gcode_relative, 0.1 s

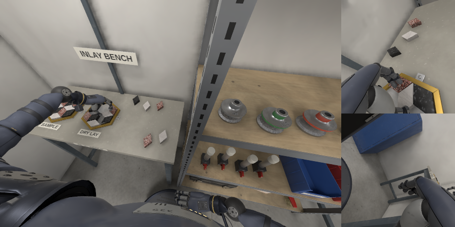R 189 -60 708, 34 34 -88, -38 90 20, 96, tips 15 -12 123, 21 106 124, 4 106 125, -13 107 122, -28 104 102. L 501 487 877, 1 -1 -100, -84 55 -2, 46, tips 15 -16 124, 24 -77 126, 7 -77 126, -10 -42 56, -22 -42 51. Base. Camera 124 15 1440, 61 12 -79, 20 -98 0

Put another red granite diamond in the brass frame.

T2 G91 G1 X-4.8 Y-13.3 Z6.2 A0.1 B-0.1 C-1.7 S50.1
T2 M100 (little) -1.1 -0.8 -0.9
